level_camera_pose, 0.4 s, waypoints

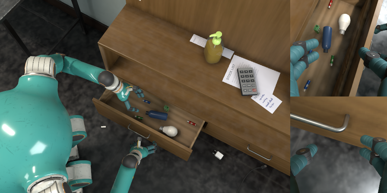R -41 1532 398, 27 77 57, 96 -19 -20, 70, tips 0 -44 145, 12 43 147, -12 43 147. L -73 1375 566, 57 80 -17, -21 -6 -98, 65, tips 0 41 145, 12 -40 147, -12 -41 146. Camera 1737, -3 92 40, 100 3 0
R490883349527577557596481480070t500500500i500500500m500500500 L482844392557580483479494402065t500500500i500500500m500500500

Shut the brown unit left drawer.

R494883357527577557596481480071 Li500499500
